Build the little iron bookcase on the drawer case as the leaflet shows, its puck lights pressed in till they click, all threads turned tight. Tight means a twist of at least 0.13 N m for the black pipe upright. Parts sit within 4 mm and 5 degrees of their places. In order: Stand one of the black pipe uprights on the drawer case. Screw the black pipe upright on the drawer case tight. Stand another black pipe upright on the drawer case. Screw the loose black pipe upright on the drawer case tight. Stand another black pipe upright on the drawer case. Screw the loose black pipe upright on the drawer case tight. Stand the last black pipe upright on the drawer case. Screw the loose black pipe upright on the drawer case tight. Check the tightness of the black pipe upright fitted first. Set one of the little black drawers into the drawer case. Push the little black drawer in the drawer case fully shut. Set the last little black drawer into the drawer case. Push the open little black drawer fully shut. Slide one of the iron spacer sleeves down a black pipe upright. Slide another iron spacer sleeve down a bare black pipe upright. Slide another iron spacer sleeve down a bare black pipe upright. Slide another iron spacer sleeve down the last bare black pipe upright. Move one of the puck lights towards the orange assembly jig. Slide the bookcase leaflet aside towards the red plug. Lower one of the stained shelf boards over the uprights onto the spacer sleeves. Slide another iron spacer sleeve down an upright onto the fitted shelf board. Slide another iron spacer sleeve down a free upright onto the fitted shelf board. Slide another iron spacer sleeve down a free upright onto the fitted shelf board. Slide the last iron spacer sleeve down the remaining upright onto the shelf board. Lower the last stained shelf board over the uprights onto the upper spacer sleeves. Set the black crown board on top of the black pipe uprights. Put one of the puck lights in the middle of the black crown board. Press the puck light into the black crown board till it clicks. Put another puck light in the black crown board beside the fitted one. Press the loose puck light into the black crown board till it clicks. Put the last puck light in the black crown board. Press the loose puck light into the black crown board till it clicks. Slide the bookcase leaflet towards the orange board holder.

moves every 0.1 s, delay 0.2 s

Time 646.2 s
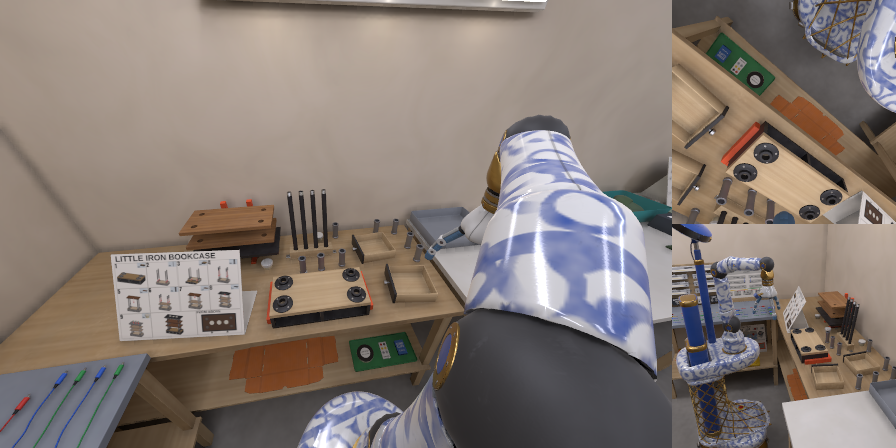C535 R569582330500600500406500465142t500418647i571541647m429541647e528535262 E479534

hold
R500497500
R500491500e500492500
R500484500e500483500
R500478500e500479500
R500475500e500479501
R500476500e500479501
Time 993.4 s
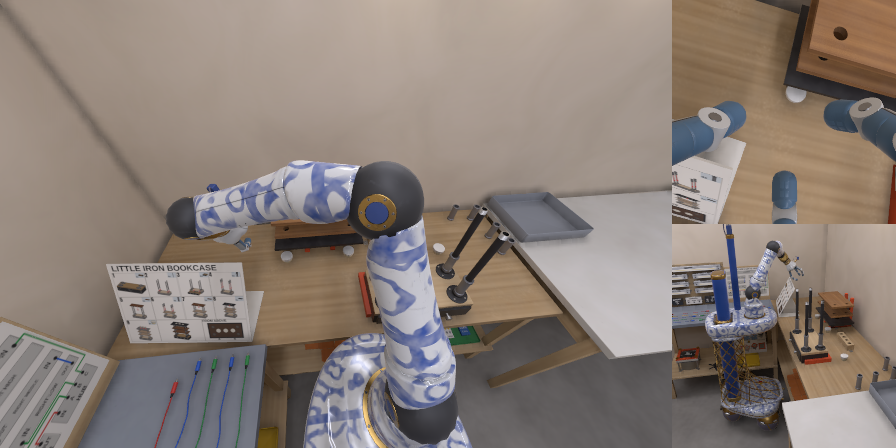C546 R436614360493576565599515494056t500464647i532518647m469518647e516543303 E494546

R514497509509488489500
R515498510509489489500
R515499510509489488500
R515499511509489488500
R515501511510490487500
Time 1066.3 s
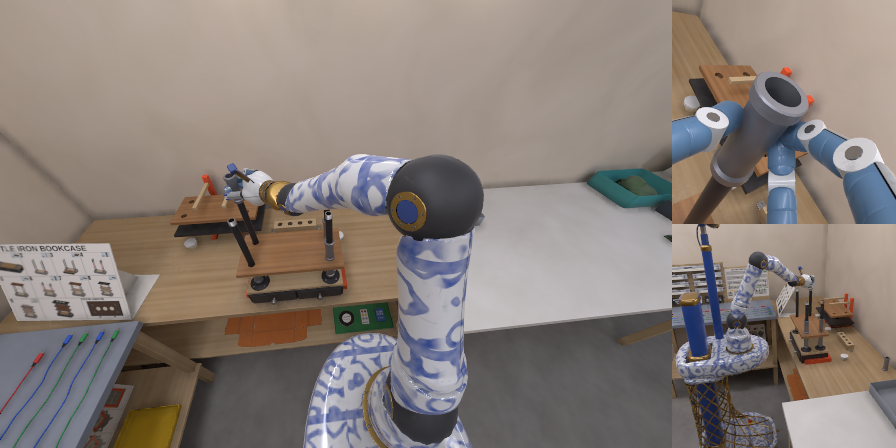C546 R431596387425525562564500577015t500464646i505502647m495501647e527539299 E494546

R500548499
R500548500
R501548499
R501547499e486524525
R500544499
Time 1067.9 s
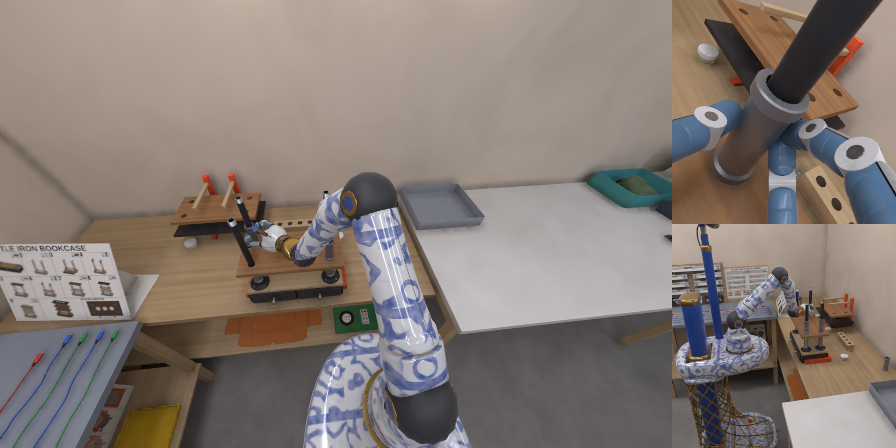C546 R431645387425525562564500577021t500459647i507503647m494502647e516561325 E494546

Rt500492499
Rt500497499
Rt500501500
Rt500502501
Rt500502501i499500500
Rt500501500
Rt500499500
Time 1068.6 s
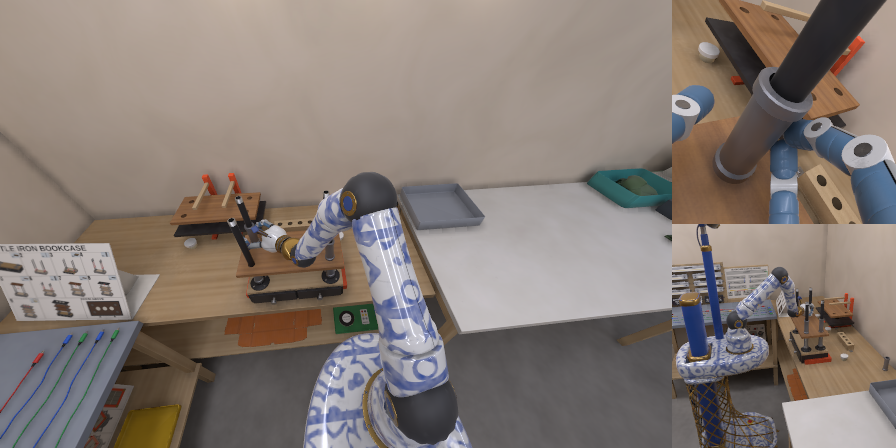C546 R431646386425525562564500577033t500444647i508504647m493504647e516561325 E494546

hold
R501499500t500499500
R505498497
R511496494
R518492489
R524486487500501500500t500499499
R524473494499505499500
R520460503499509499500
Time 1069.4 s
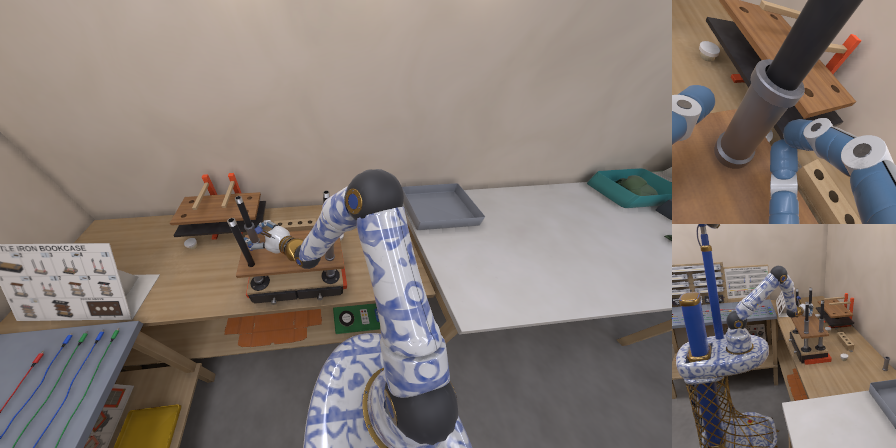C546 R436644384425525562564500577033t500444647i507504647m493504647e519558323 E494546

R516453508499511498500
R514451510498511498500t500501500
R513450512498511498500
R514449514498512498500
R517451516498513498500
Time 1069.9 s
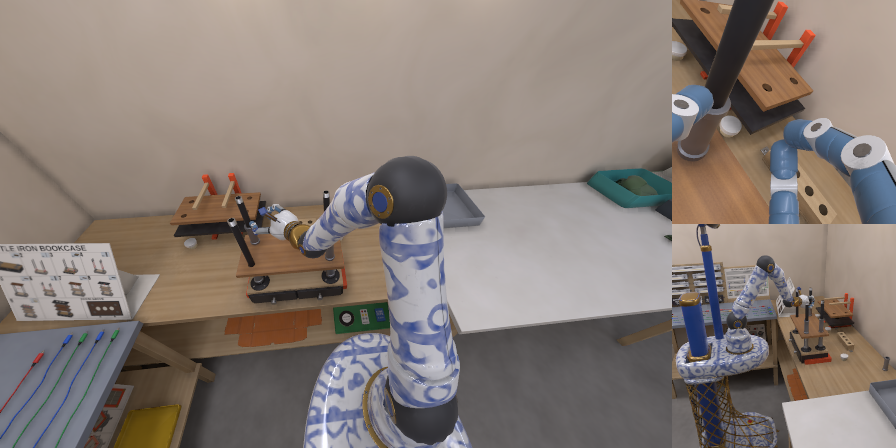C546 R447623385436528572574500567033t500443646i507504647m493504647e524542305 E494546

R521456518498513499500
R526463523498513499500
R532471528498513498500
R537482531498512499500
R540492532498511499500
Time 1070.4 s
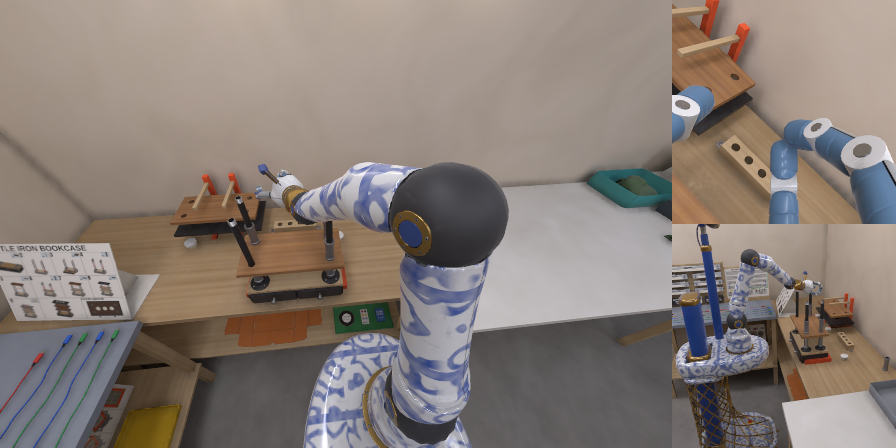C546 R458598395455533583588500548033t500444646i507504647m493504647e527535287 E494546

R540504533498509499500
R540512533499507499500
R540516533499507500500
R540518532499507500500
R538518530500506499500
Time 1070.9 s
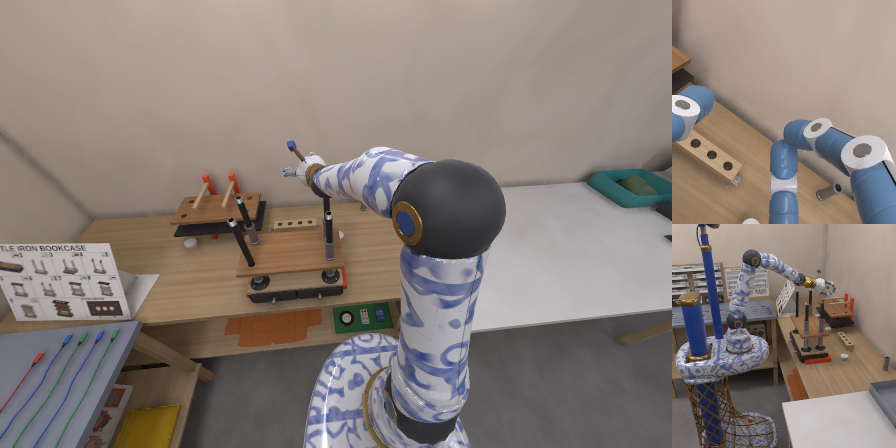C546 R479596413471537588595500532033t500444646i507504647m493504647e528536292 E494546

R539518530499506500500
R540518531499506500500
R538518531499506500500
R538520530499507500500
R538522528499507500500
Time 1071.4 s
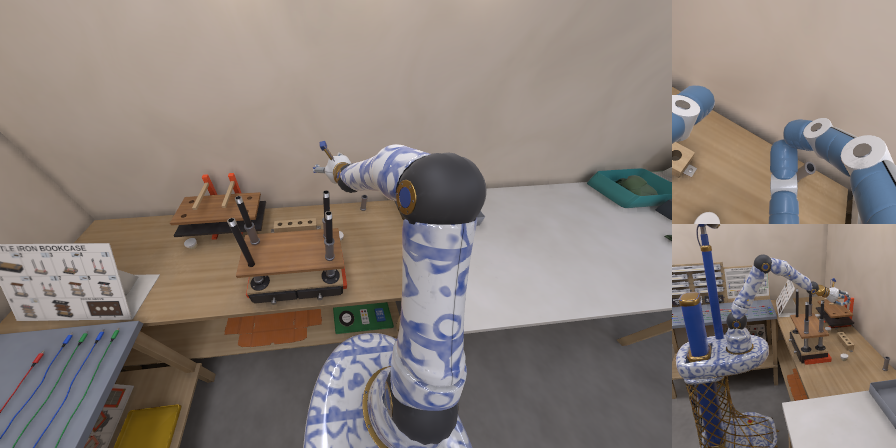C546 R501606430481539590598500520033t500444646i507504647m493504647e533542306 E494546

R537525525499507499500
R536529522499507499500
R533533518499507500500
R531535514499507500500e501519521
R527537509499508500500e498519520
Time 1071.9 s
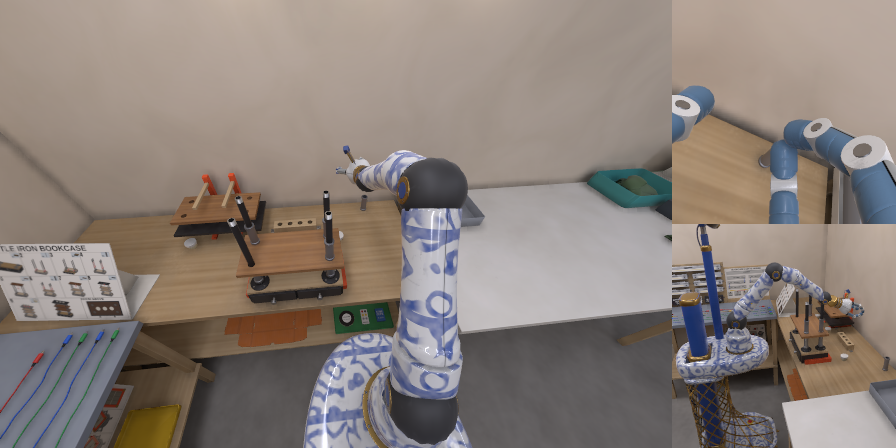C546 R522619445493542591600500508033t500444646i507504647m493504647e538552319 E494546

R523539505499508500500e498520518
R521541501499507500500e498520517
R519542498499507500500e497520516
R515541495499507500500
R513541493498506500500
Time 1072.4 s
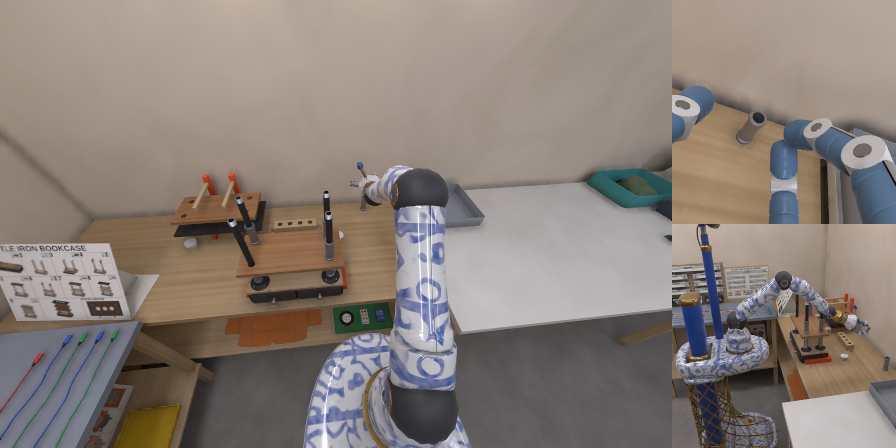C546 R537640450505544590600500495033t500444646i507504647m493504647e538563330 E494546

R511541491498506500500
R510542490499507500500
R510542490499507500500
R510541490499506500500
R510541490499506500500
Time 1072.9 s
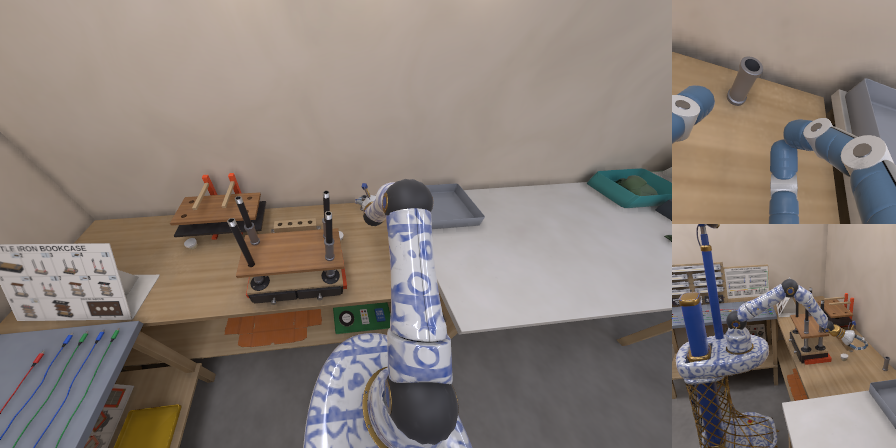C546 R544663446515546588598500482033t500444646i507504647m493504647e537574337 E494546

R509539490499506500500
R507531492499505500500
R505521494499503500500
R503510497
hold
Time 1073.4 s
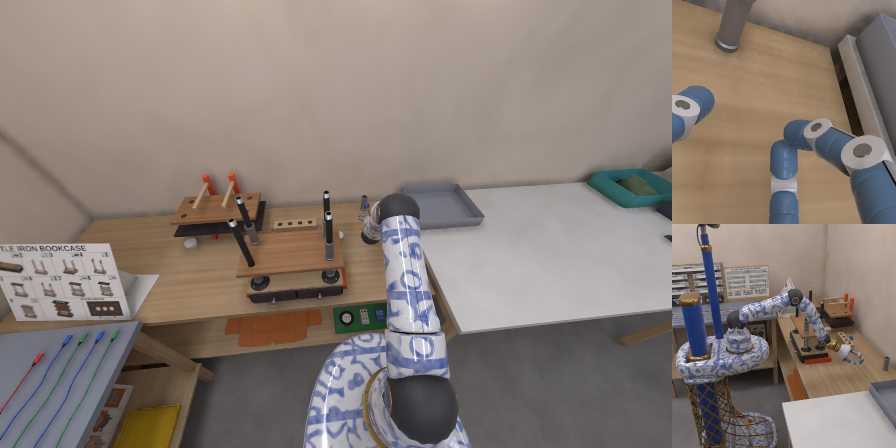C546 R549684441525548584596500472033t500444646i507504647m493504647e536587343 E494546

hold
hold
B502500500
B508501500
B516503500
B525505500
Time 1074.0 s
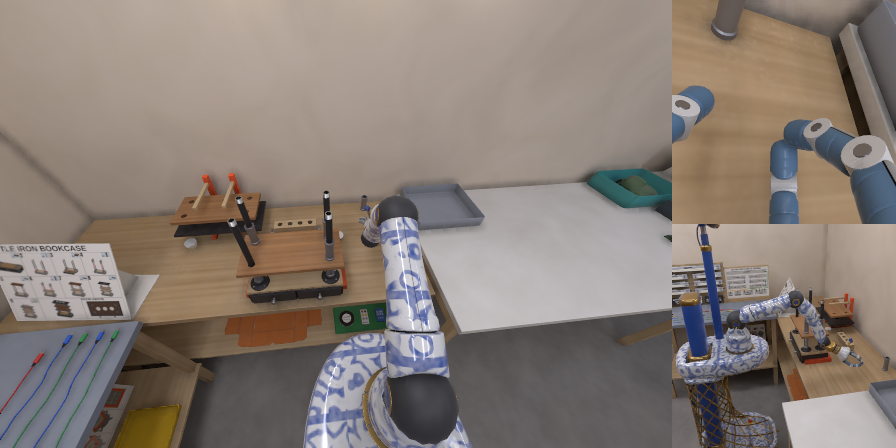C546 R550687440525548584596500471033t500444646i507504647m493504647e536588344 E494546

B531506500
B534507500
B536507500
B536507500
B532506500
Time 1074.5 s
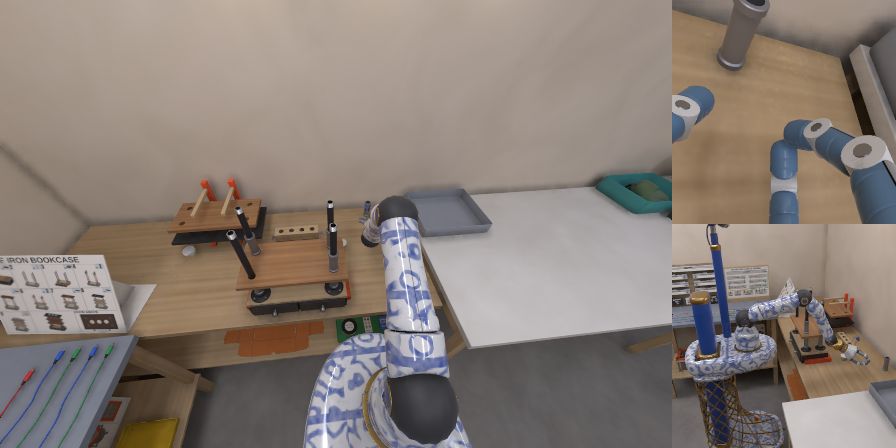C546 R550687440525548584596500471033t500444646i507504647m493504647e536588344 E494546

B527505500
B519504500
B511502500
hold
hold
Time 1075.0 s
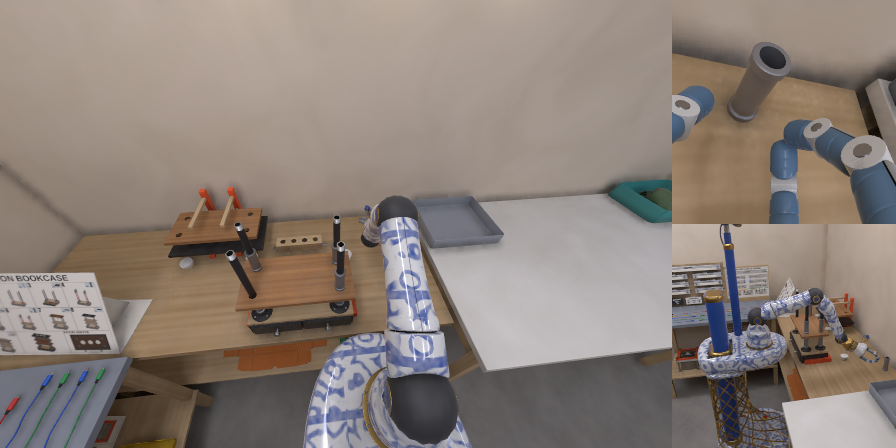C546 R550687440525548584596500471033t500444646i507504647m493504647e536588344 E494546

hold
hold
hold
hold
R501502505
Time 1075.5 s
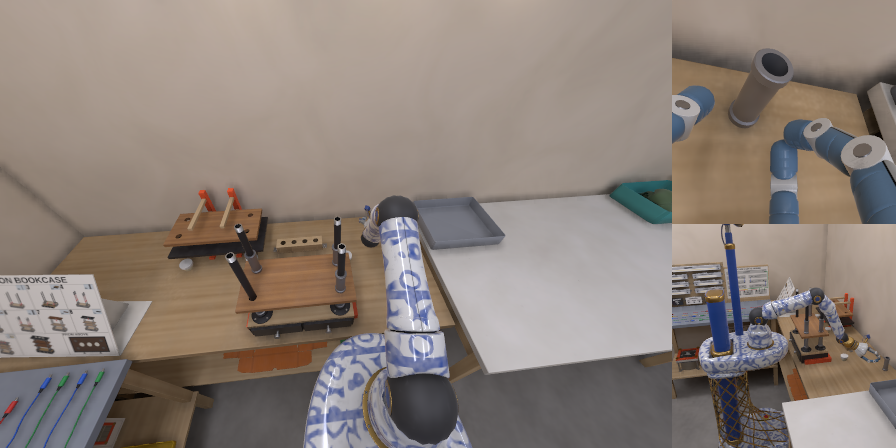C546 R550687440525548584596500471033t500444646i507504647m493504647e536588344 E494546

R502506511
R504511516
R506514521
R506515521
R504514519
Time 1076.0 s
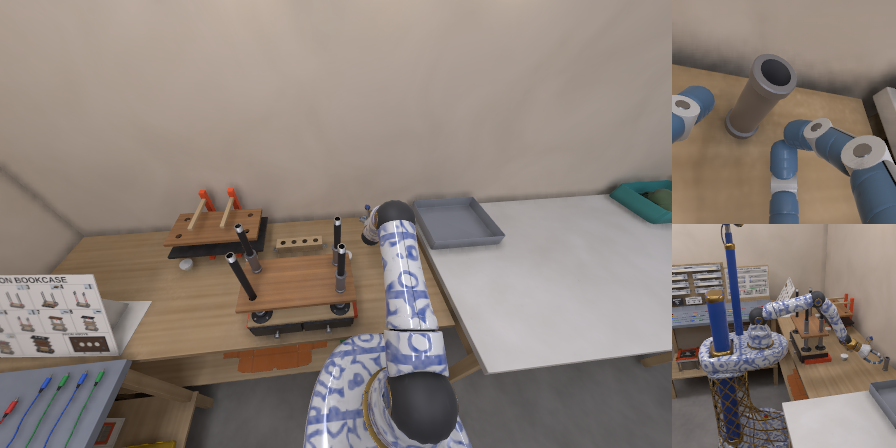C546 R551690446525548584596500471033t500444646i507504647m493504647e536593345 E494546

R501509514
R498504508
R498501503
R499500501
hold
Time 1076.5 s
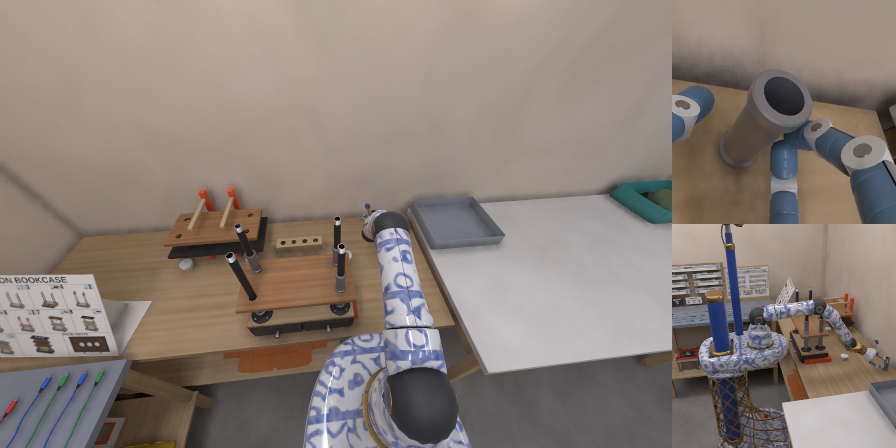C546 R552695454525548584596500471033t500444646i507504647m493504647e536604348 E494546

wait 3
R500500500
hold
hold
Rt500506500i496497499m504498499
hold
Rt500506500
Rt500505500
Rt500505500i497499499m503499499
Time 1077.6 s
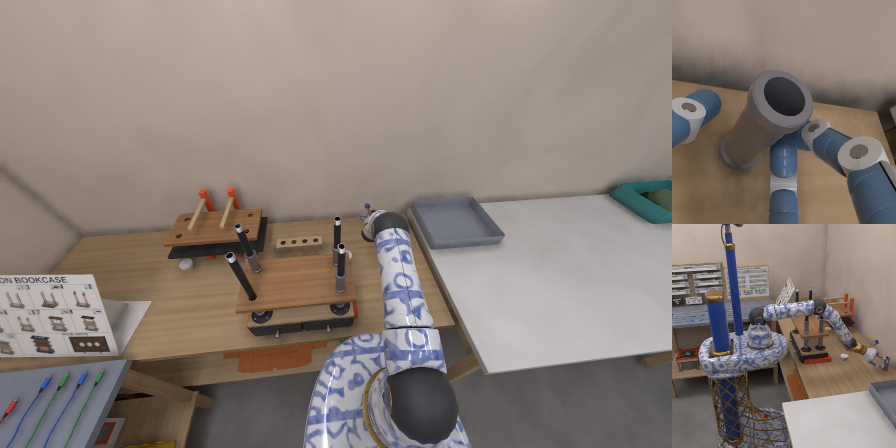C546 R552696454525548584596500471028t500449646i507503648m493503647e536604348 E494546

Rt500505500
Rt500505500
Rt500505500
Rt500504501
Rt500504500
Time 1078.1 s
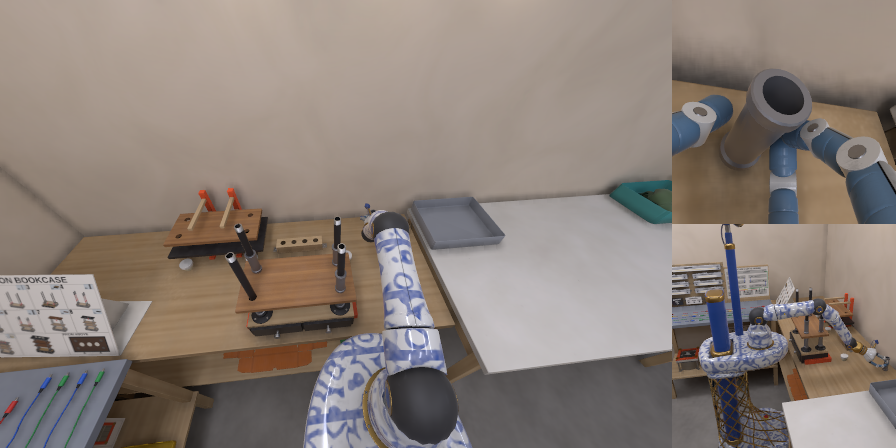C546 R552696454525548584596500471023t500457646i507503648m493503648e536604348 E494546

Rt500505500
Rt500505500
Rt500501500i496498498m504499498
Rt500506499i489494494m511494494
Rt500512496i482490488m517490488
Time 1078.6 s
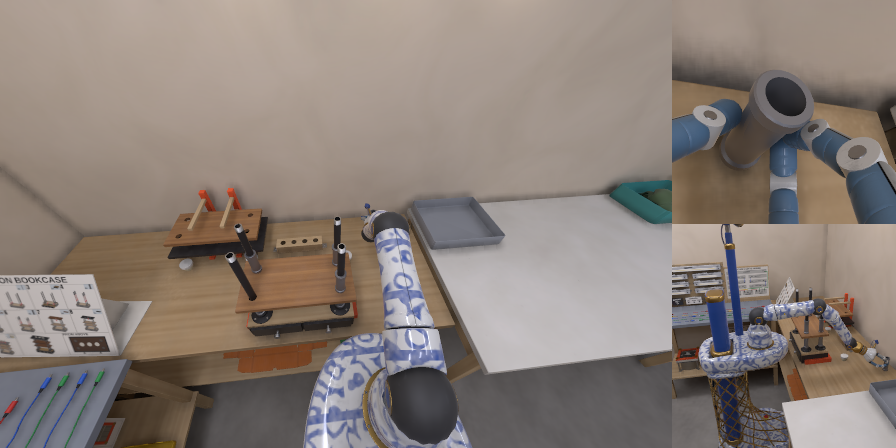C546 R552696454525548584596500471019t500462647i507504648m493503648e536604348 E494546

Rt500516495i478488484m521488484
Rm521489485
R500499500t500515496m521489485
R500493500
R500484500
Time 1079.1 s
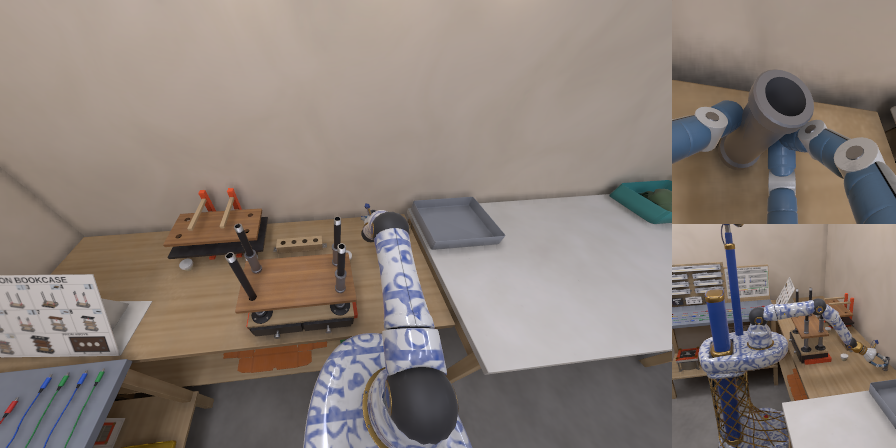C546 R552696454525548584596500471016t500463646i505502647m494501647e536604348 E494546

R499473499i479489485
R497464496
R491456490
R486452485500499500500
R483450482500498500500
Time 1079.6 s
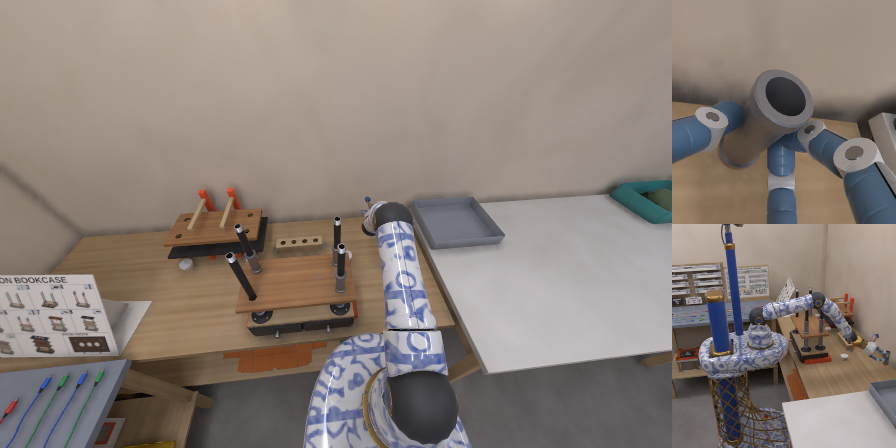C546 R551683452525548584596500471016t500463646i505502647m494501647e536595346 E494546

R483452481
R482451480500499500500
R482451480500499500500
R482452480500498500500
R483451480
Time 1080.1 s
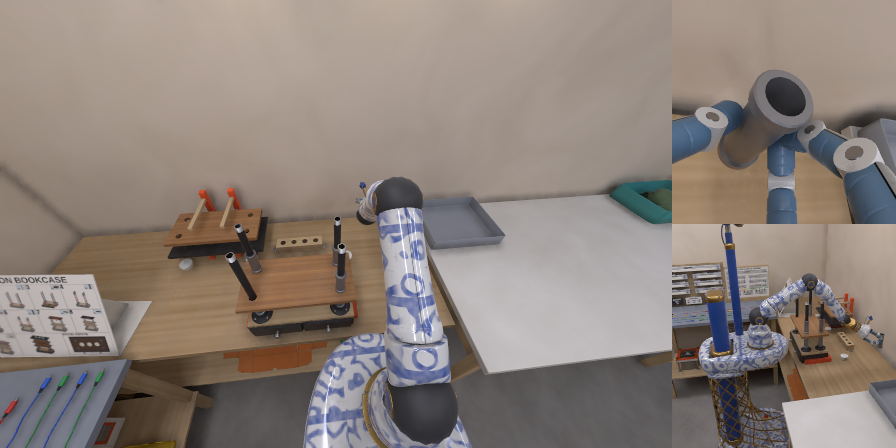C546 R542657442523548585597500474016t500463646i505502647m494501647e531570335 E494546

R482452479499499500500e484466465
R481452479500498500500e484469463
R479453478500498500500e487472462
R479455476
R476457474500499500500
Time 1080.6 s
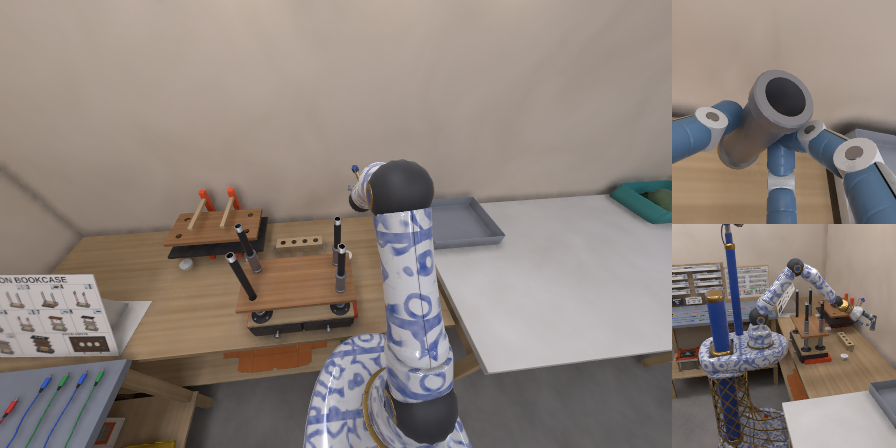C546 R531631431519548586598500478016t500463646i505502647m494501647e525551317 E494546

R474460472500498500500
R472464469
R471468467500499500500
R469471465
R467475464499499500500
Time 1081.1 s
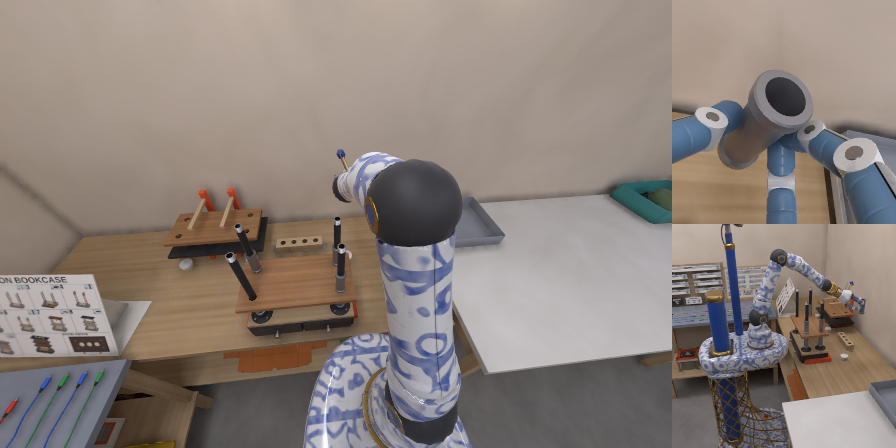C546 R517610415516547586598500481016t500463646i505502647m494501647e522538296 E494546

R466479462499498500500
R464482461
R464486460500499500500
R464488460500499500500
R464489460500499500500
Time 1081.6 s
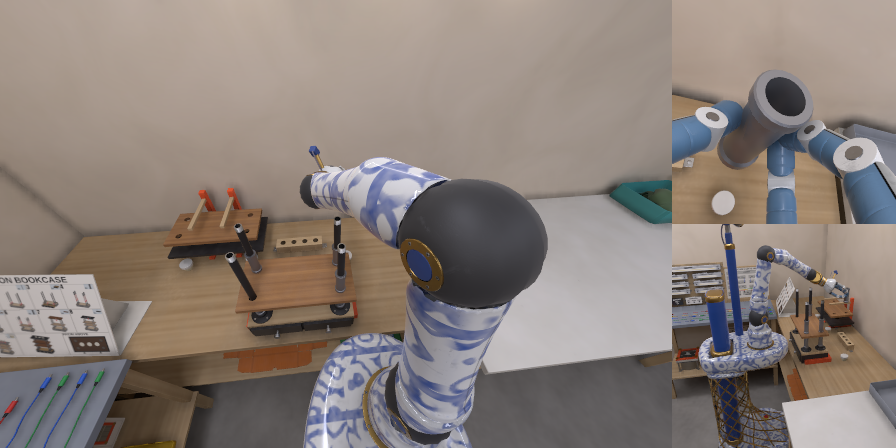C546 R499598395514548587599501484016t500463646i505502647m494501647e526533279 E494546

R464490460500499500500
R463490460500498499500
R465492463
R478495477
hold
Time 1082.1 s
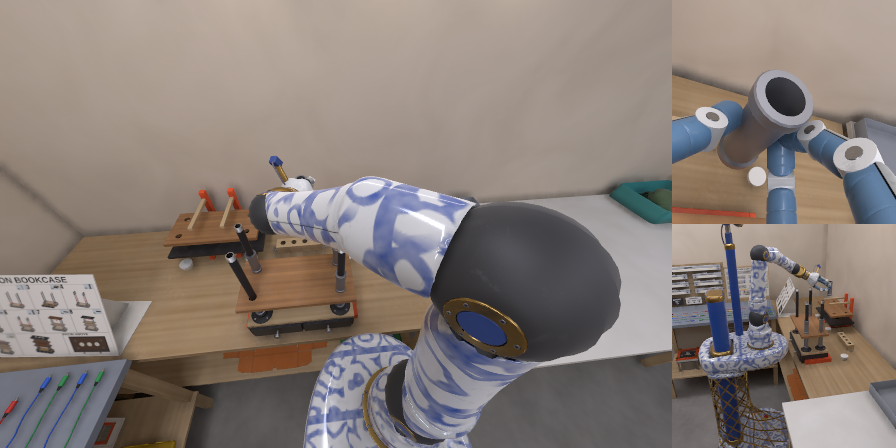C546 R480592373512547587599500487016t500463646i504502647m494501647e529531270 E494546

hold
R500499500
hold
hold
R485497484500498501500
R470494468500497501500
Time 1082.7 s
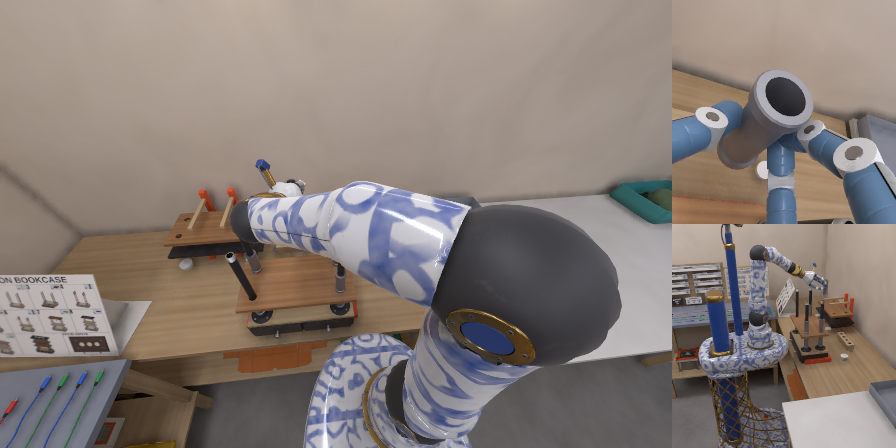C546 R476592370512547587599500487016t500463646i504502647m494501647e529531270 E494546

R465493462500497500500
R465495464500497500500
R465497466500496500500
R466497467500496500500
R467498467500496500500
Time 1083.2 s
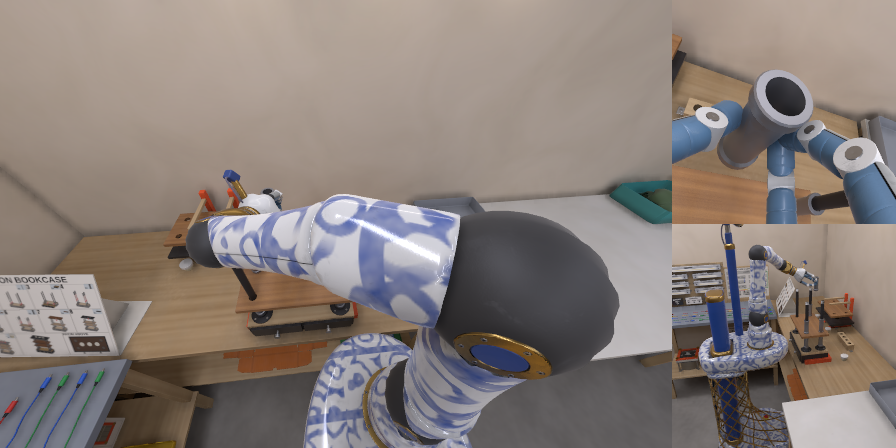C546 R462590355507548588600500492016t500463646i504502647m494501647e527531268 E494546

R469499470500495500500
R475499476500496500500
R483499484500497500500
R491499492
hold
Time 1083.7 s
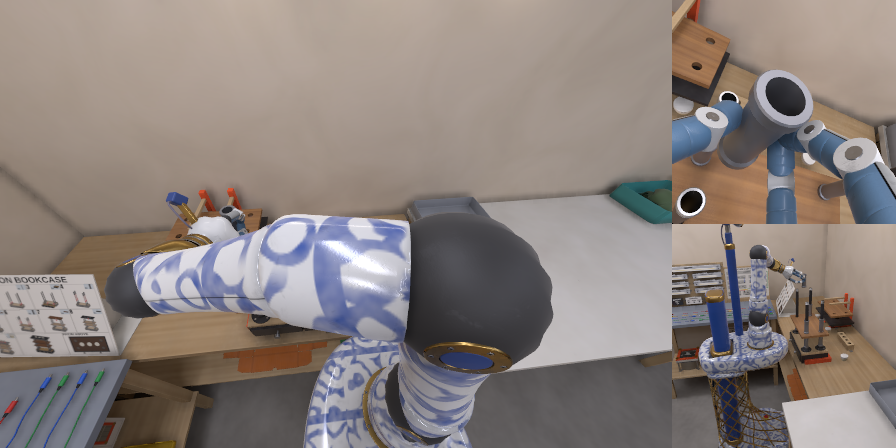C546 R445589339501548588600500499016t500463646i504502647m494501647e520533269 E494546

hold
hold
R500500493
R499501486500500499500
R499502483
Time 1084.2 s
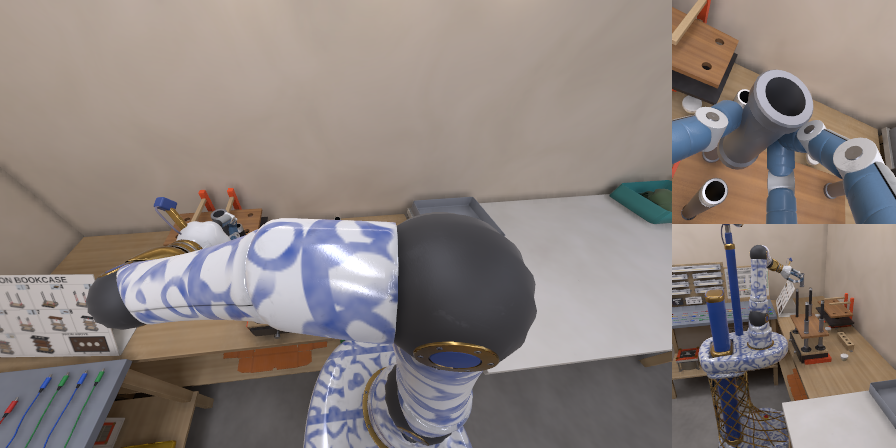C546 R443589336499548588600500501016t500463646i504502647m494501647e519533269 E494546

R498503484
R499504488499500499500
R499505493
R500504497
R500503499
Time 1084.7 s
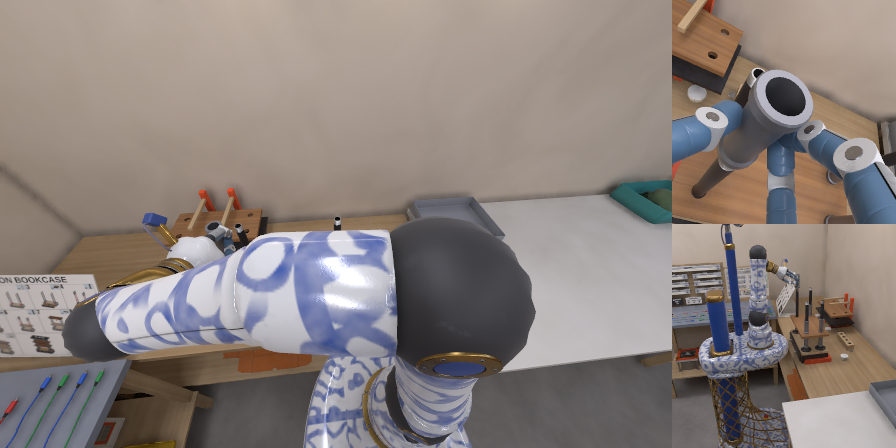C546 R442591329500548588600498501016t500463646i504502647m494501647e518533268 E494546

R500503500
R500505500
R501506500
R501505500
R500503500
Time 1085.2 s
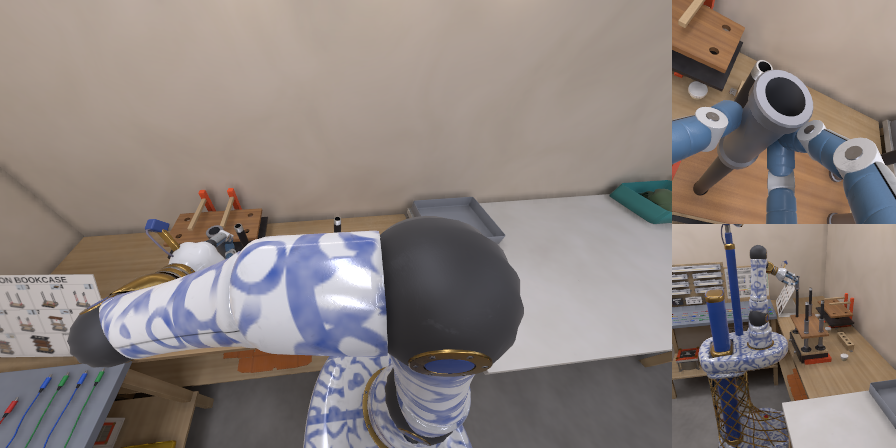C546 R442594328500548587600498501016t500463646i504502647m494501647e517533269 E494546

hold
hold
hold
R501514500
R501529500
R500540500
